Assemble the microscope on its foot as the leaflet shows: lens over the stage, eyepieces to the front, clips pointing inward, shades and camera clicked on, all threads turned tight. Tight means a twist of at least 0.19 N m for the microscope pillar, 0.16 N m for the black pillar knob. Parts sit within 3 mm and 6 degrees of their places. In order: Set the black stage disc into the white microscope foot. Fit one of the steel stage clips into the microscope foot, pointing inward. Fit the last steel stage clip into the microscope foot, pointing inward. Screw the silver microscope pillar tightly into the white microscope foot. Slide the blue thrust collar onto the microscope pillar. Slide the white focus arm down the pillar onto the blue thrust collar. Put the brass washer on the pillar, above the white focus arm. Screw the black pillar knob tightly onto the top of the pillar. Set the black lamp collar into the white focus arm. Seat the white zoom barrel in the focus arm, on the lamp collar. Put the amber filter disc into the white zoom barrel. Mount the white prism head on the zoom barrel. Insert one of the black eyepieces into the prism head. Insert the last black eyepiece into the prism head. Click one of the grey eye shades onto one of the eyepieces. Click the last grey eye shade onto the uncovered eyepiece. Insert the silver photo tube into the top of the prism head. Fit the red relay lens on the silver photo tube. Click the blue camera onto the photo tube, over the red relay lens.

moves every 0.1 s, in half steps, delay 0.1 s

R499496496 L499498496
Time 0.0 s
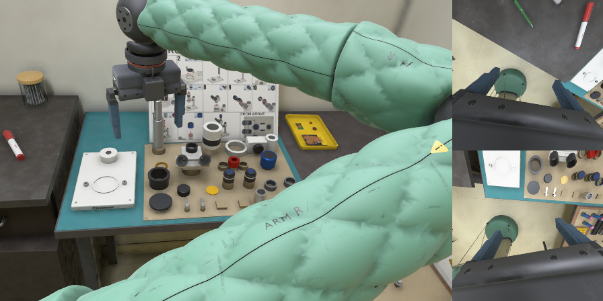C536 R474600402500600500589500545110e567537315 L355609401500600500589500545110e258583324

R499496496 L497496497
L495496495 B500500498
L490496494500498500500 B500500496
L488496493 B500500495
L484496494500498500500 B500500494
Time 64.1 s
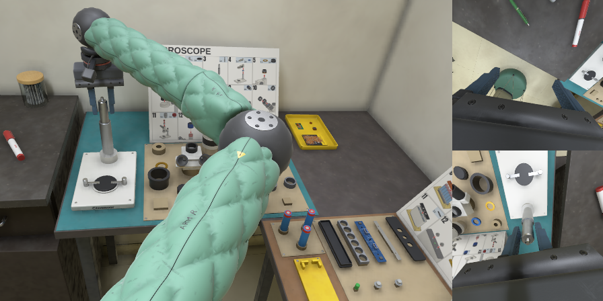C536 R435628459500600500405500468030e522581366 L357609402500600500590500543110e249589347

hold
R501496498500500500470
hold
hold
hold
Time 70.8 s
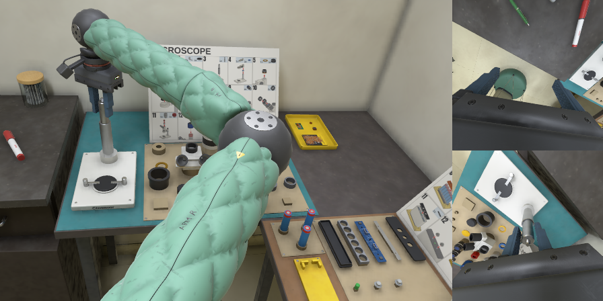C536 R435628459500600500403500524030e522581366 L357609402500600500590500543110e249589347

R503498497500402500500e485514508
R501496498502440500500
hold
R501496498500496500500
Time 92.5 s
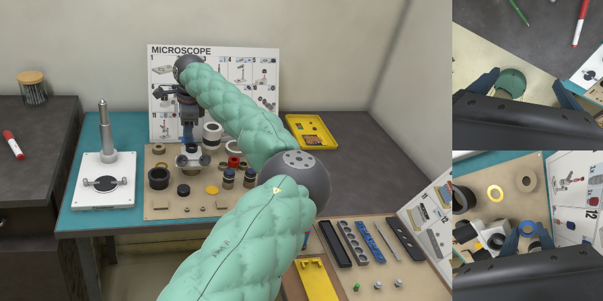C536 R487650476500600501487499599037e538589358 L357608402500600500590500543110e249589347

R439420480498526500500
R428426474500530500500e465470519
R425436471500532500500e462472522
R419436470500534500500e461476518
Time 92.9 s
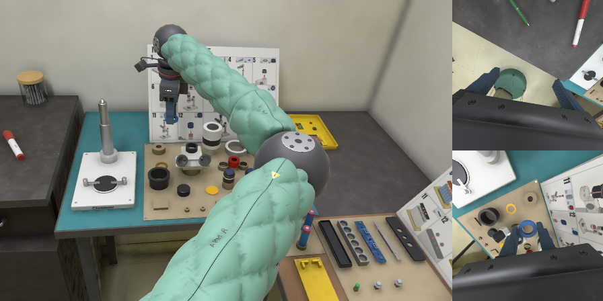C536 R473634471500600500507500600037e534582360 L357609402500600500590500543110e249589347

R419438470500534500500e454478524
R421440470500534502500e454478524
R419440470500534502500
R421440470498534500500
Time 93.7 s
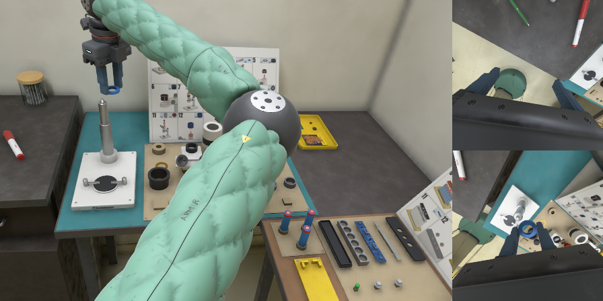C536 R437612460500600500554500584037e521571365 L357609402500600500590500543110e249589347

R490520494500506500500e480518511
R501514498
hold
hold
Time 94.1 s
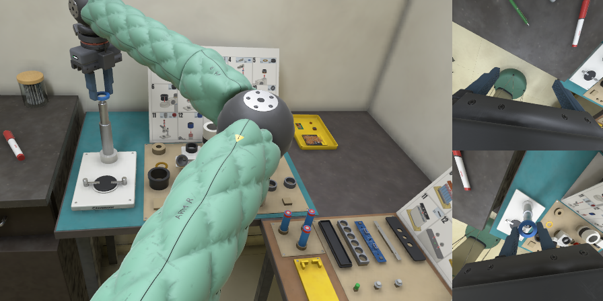C536 R435616459500600500558500581037e521572366 L357609402500600500590500543110e249589347

hold
hold
hold
hold
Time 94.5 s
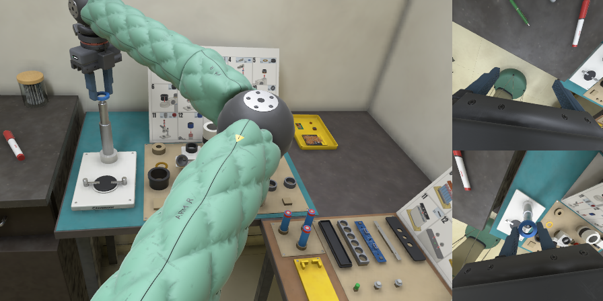C536 R435615459500600500558500581037e521572366 L357609402500600500590500543110e249589347

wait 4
R501500498
R500504500
R502508500
R501510498
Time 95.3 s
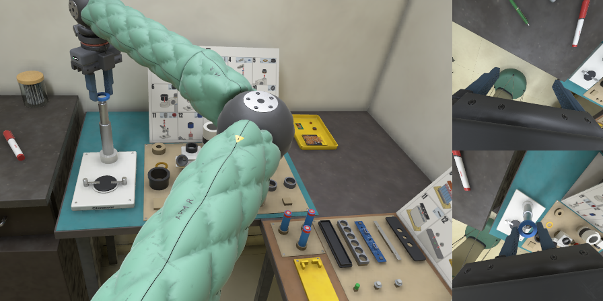C536 R435616459500600500558500581037e521572366 L357609402500600500590500543110e249589347

R501508498
R501506498
R501504498
R503504497
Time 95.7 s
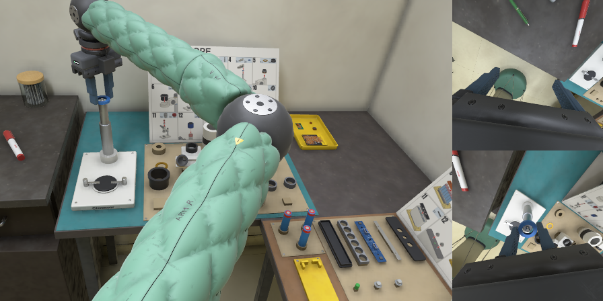C536 R435619459500600500558500581037e521574366 L357609402500600500590500543110e249589347

R503504495
R501504496
R501502498
hold
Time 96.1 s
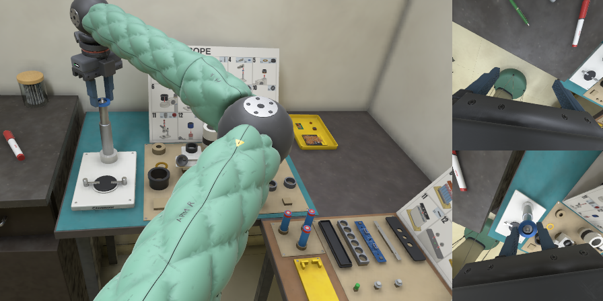C536 R435620459500600500558500581037e521575366 L357609402500600500590500543110e249589347

hold
R501510498
R501522498
R501534498
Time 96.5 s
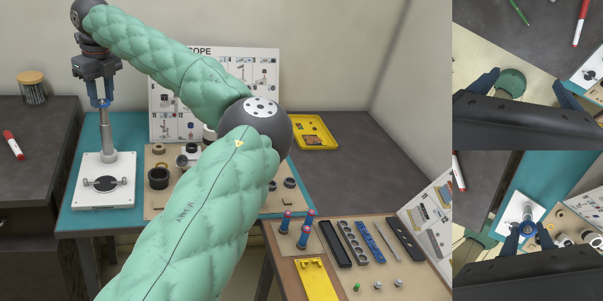C536 R435621459500600500558500581037e521575366 L357609402500600500590500543110e249589347

R501538498500500498500
R503540497e484524510
R501536498e487522507
R501528496e487522507
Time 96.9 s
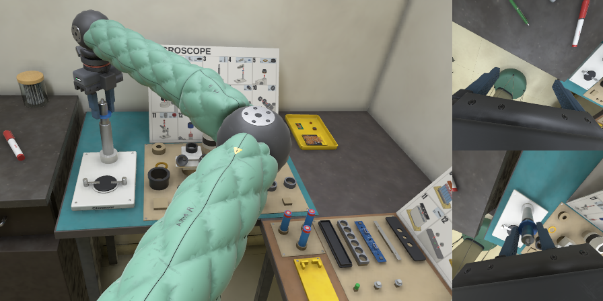C536 R435631459501600500558500581037e521580367 L357609402500600500590500543110e249589347

R501516498e485518508
R503504497
hold
hold
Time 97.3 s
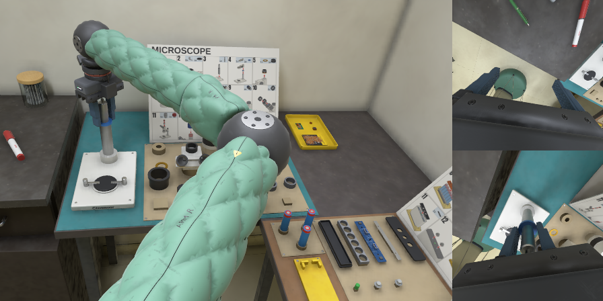C536 R435635459501600500558499581037e522581367 L357609402500600500590500543110e249589347

hold
R501498498500500500511
hold
hold
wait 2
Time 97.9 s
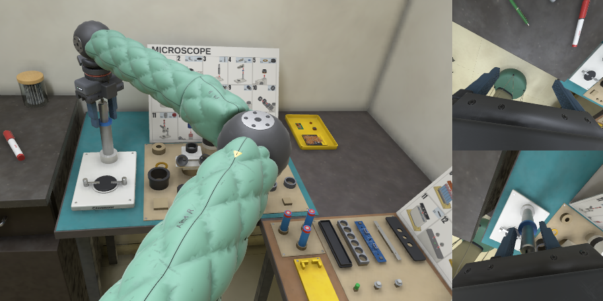C536 R435635459501600500558500581048e521581367 L357609402500600500590500543110e249589347

hold
R503482497
R509468496500498500530
R532462488500494500500
R560468477500488500500
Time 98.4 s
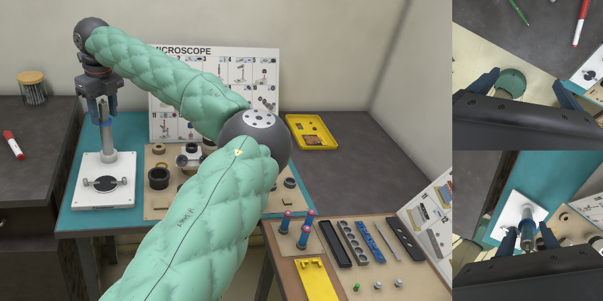C536 R435632459501600500557499582048e522580366 L357609402500600500590500543110e249589347

R589486468499484502500e559504471
R603508465499482502500e571514462
R607516466500482500500e571518460
R601516465500480500500e563518462
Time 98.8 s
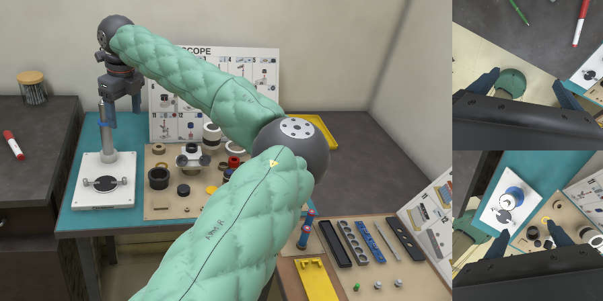C536 R455630452500600500546500589078e541580356 L357609401500600500590500543110e249589347

R601518467500480500500e562520458
R603518473500480500500e557520457
R607516484500480500500e550522461
R608518496500480500500e539522468
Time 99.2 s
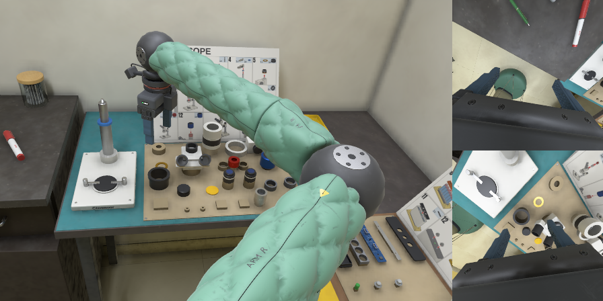C536 R478634446501600500532500595078e557583344 L357609402500600500590500543110e249589347

R606520513500478500500e524518480
R601518527500478500500e510514491
R596516540500480500500
R591516552500480500500
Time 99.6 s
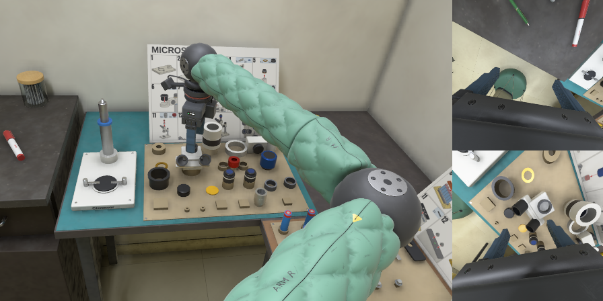C536 R501639450500600500516500599078e562585339 L357609402500600500590500543110e249589347

R583516562500482500500
R579516571501482498500
R574514575501482498500e443512553
R570514576502482500500e434512557
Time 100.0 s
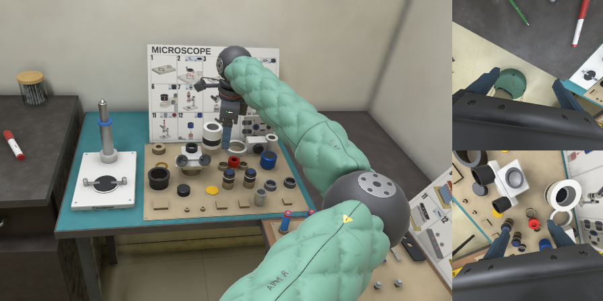C536 R518643463500600499503501600078e559588342 L357609402500600500590500543110e249589347

R574514577502482500500e420514567
R571516573502484500500e406522572
R564518569502486500500e390522574
R550524554501488498500
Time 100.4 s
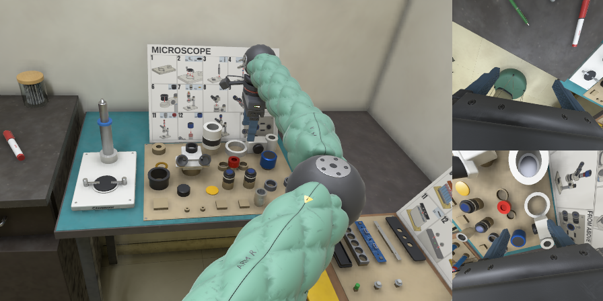C536 R537647482499600499488501599078e541590356 L357608402500600500590500543110e249589347

R530526530501492498500
R508524508
R501516498
hold
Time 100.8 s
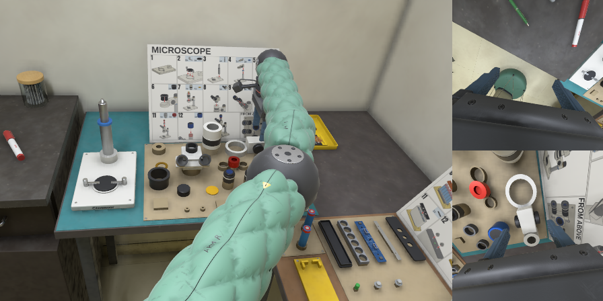C536 R543654488499600499483501599078e534593361 L357609402500600500590500543110e249589347

R499496494502500500500
hold
hold
hold
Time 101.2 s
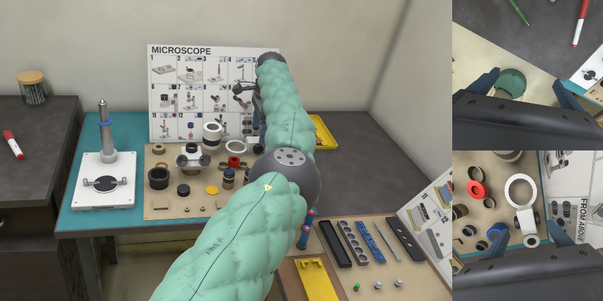C536 R543654488500600500483500599078e534593360 L357609401500600500590500543110e249589347

hold
R497496497
hold
hold
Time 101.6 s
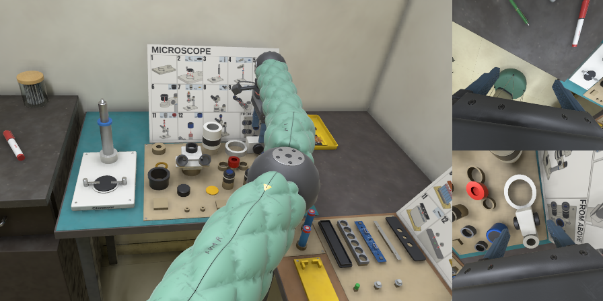C536 R542654488500600500483500599078e534593361 L357609402500600500590500543110e249589347

hold
R499506494
R499520494
R499534494
R499542494
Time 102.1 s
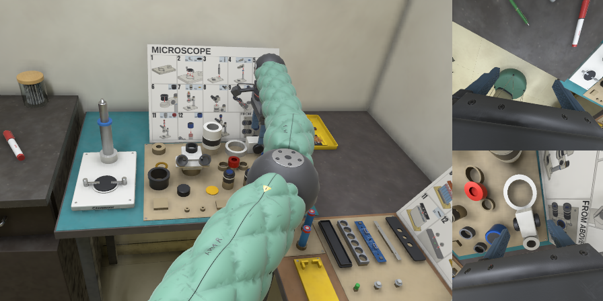C536 R542657488500600500483500599078e534596361 L357609401500600500590500543110e249589347

R498536492
R499524494
R499508494
R499500494
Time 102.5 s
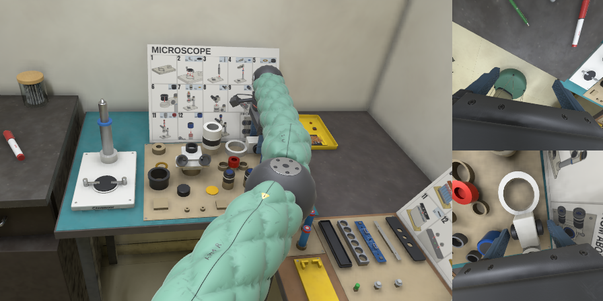C536 R542665488500600500483500599078e534599361 L357609402500600500590500543110e249589347

hold
R499496494500500500460
R499498494500500500460
R499498496500500500460
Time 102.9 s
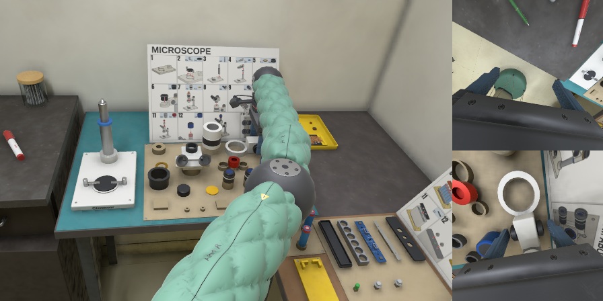C536 R542665488500600500483500599072e534599361 L357609402500600500590500543110e249589347

R499496496500500500460
R499496494500500500490
R499496494500500500490
R499496494500500500490
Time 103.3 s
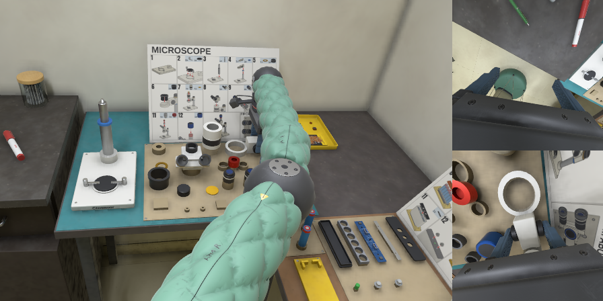C536 R542665488500600500483500599060e534599361 L357609402500600500590500543110e249589347

hold
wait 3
R501482496
R501464496
R499434496e465474517
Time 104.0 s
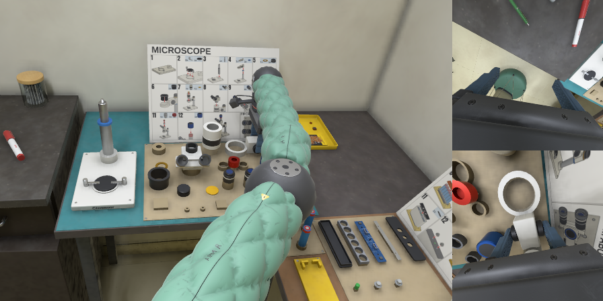C536 R542664488500600499483500599060e534599361 L357609402500600500590500543110e249589347

R497408495
R490388492502496500500
R479388489500492500500
R461400483500484500500
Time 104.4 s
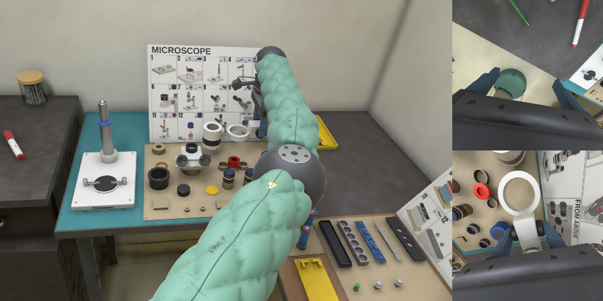C536 R541644487500600500481500598060e537587359 L357609401500600500590500543110e249589347

R440412475500474500500e492464502
R426424469500468500500e499468496
R417440465500466500500e496478501
R413450464500462500500
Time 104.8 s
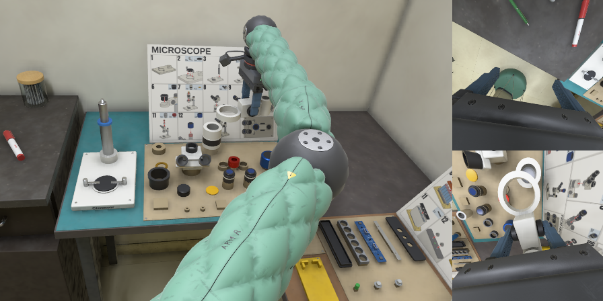C536 R527627482500600500462500593060e543579354 L357609402500600500590500543110e249589347

R409452465498460500500
R409456465499462502500
R411460464500464502500e482492513
R413462464500464500500e479490513
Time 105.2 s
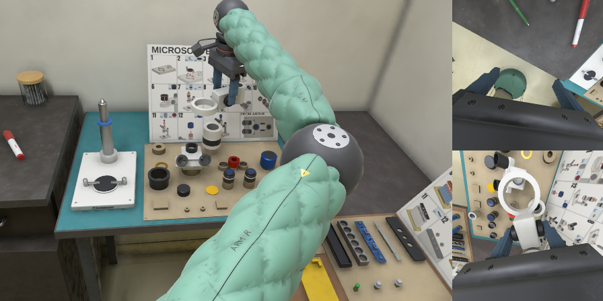C536 R508617475500600500437500578060e544576353 L357609402500600500590500543110e249589347

R410464462500462500500e475492516
R410468462498462500500e473498517
R413472464498462500500e471498517
R411478464500462502500e470496520
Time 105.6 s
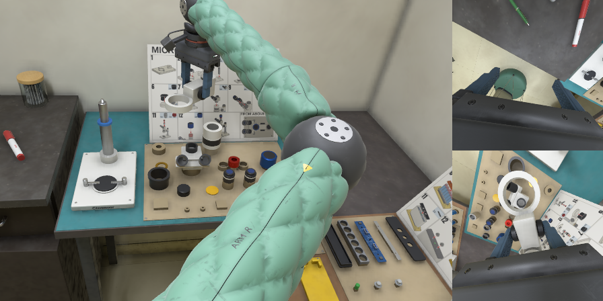C536 R488611467500600500418500557060e543572353 L357608402500600500590500543110e249589347

R413482464500462502500e470500520
R413482464498462500500e466502521
R413484464498462500500e459500526
R413488464500462500500e463506524
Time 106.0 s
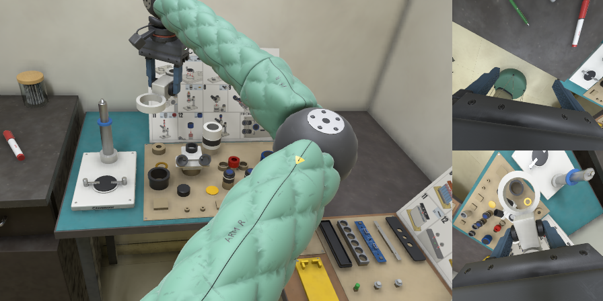C536 R469608460500600499405500530060e539571356 L357609402500600500590500543110e249589347

R413490464500464500500e461506524
R413490464500464500500e455504527
R415492463500462502500e457502525
R419498464500464502500
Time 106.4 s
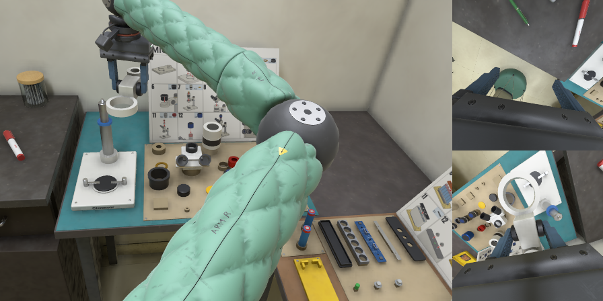C536 R452607453501600500400501506060e534570359 L357609402500600500590500543110e249589347

R430508468500470500500
R458516481500482500500
R488522493
R501514496
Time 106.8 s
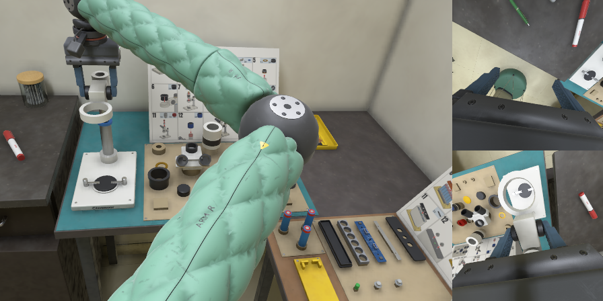C536 R436610448501600500401501484060e529572362 L357609402500600500590500543110e249589347

hold
R501492498500498500500
hold
R501494498
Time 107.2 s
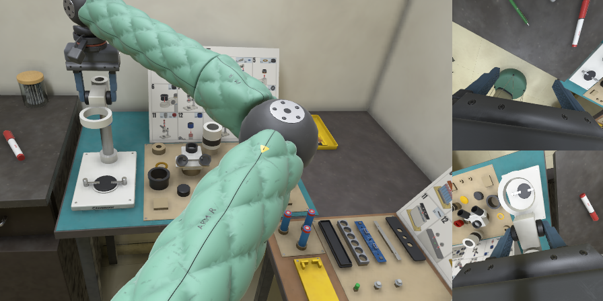C536 R436611447500600500401500483060e529573362 L357609402500600500590500543110e249589347

hold
hold
R505496497
R506496499
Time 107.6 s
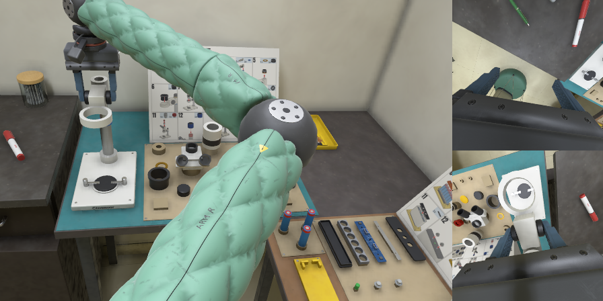C536 R437612447500600500401500483060e529573362 L357609402500600500590500543110e249589347

hold
R501494498
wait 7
R501494496
hold
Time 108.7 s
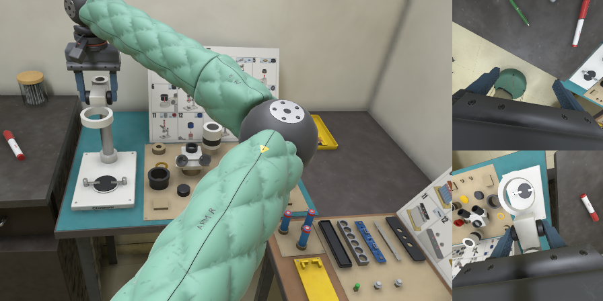C536 R437612447500600500401500483060e529573362 L357609402500600500590500543110e249589347

R501494498
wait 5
R501496498
R501498498
R501504498
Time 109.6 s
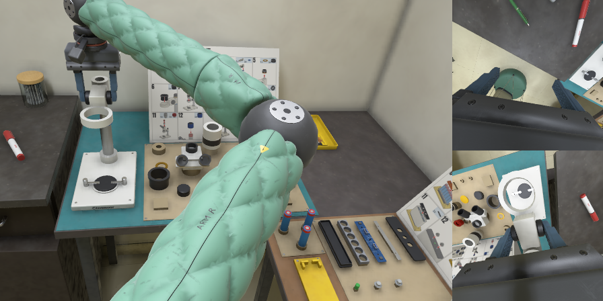C536 R437612447500600500401500483060e529573362 L357609402500600500590500543110e249589347

R501508498
R501506498
R501504498
R501504498
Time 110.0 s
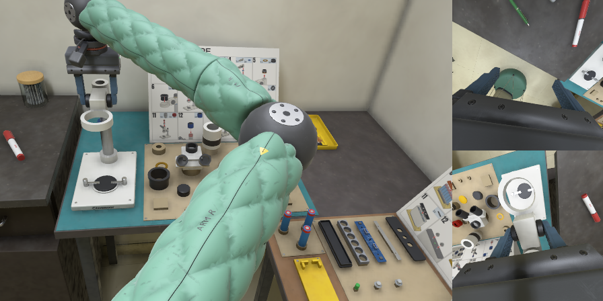C536 R437614448501600500401500483060e529575362 L357609402500600500590500543110e249589347

R503502497
R503502497e489506507
R501502498e487504507
hold
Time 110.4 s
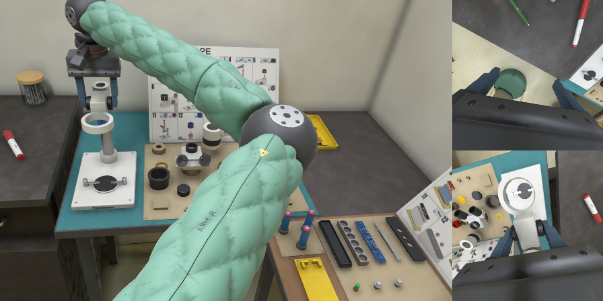C536 R437616448500600500401500483060e529575362 L357609402500600500590500543110e249589347

R501496498
hold
hold
R501506498
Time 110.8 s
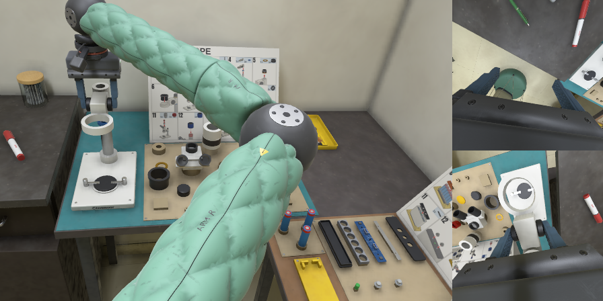C536 R437616448500600500401500483060e529575362 L357609402500600500590500543110e249589347

R501518498
R501528498
R501532498
R501532498
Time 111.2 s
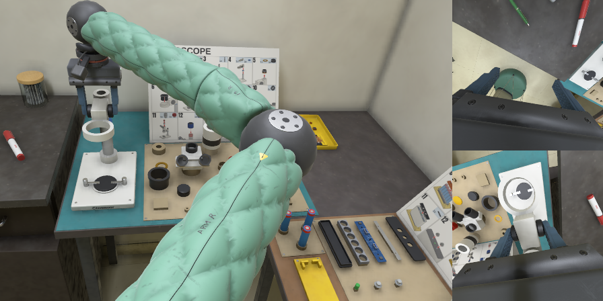C536 R437622448501600499401500483060e530577362 L357609402500600500590500543110e249589347

R501530496
R501522496e491518506
R501510498e489512507
R501500498e491508504
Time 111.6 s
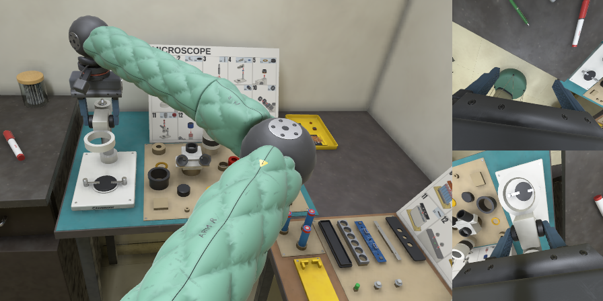C536 R437629448500600500401500483060e530581362 L357609402500600500590500543110e249588347

Re487508507
hold
hold
R501498498500500500512
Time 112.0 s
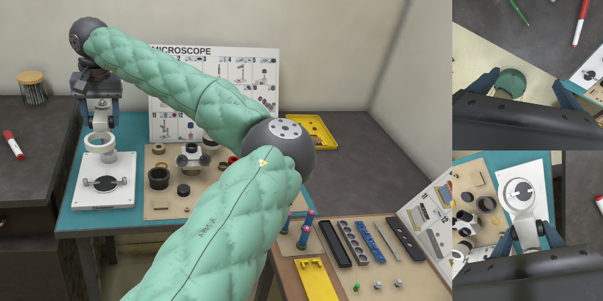C536 R437629448500600500401500483060e530581362 L357609402500600500590500543110e249589347

hold
hold
hold
hold
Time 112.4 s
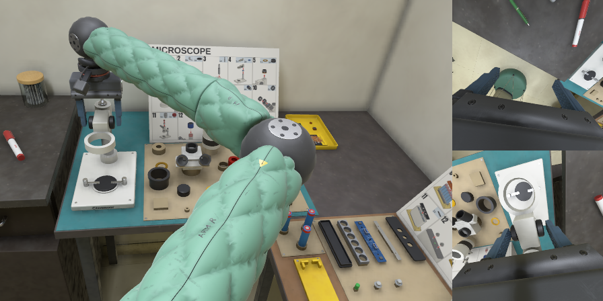C536 R437629448501600500401500483072e530581362 L357609402500600500590500543110e249589347

hold
R503484497
R503466497
R503440497
R508424500e484468504
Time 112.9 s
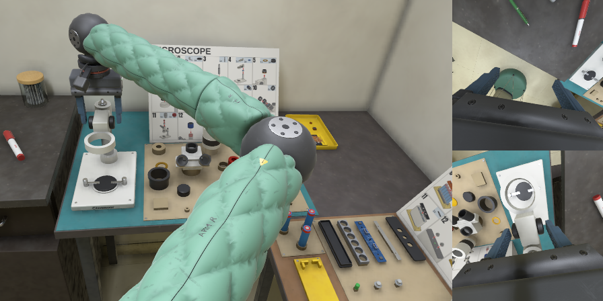C536 R437624448501600500401500483072e530578362 L357609402500600500590500543110e249589347

R528432505
R544450512500500500478
R542472512
R529490507
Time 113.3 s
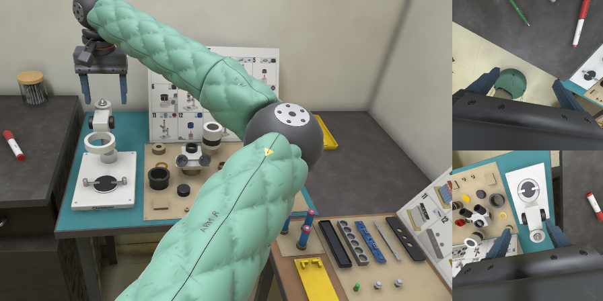C536 R443612450500600500401500483072e532573360 L357609401500600500590500543110e249589347

R531500507
R542504510
R560520516e513518495
R575542521e520526491
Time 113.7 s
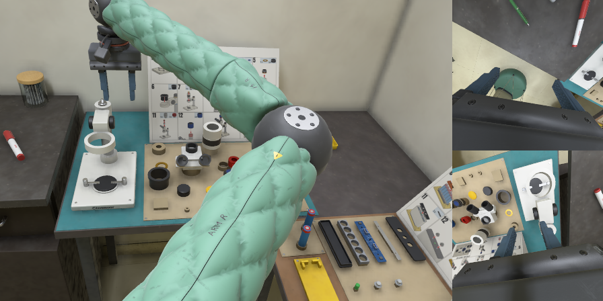C536 R451613452500600500401500483050e536575358 L357609402500600500590500543110e249589347

R576562523500502502500e519536493
R564574519
R549582515
R538582511
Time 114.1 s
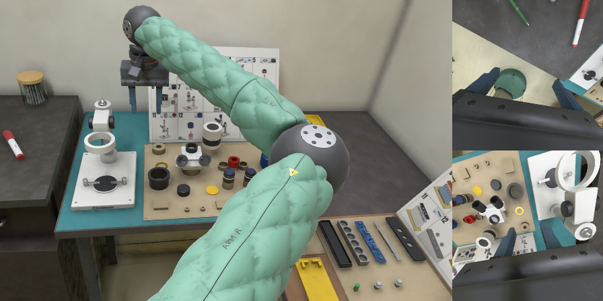C536 R466628457500600500401500484050e542583355 L357609402500600500590500543110e249589347

R529580507
R521580503e495544505
R513578501e491538506
R506574501e486540510
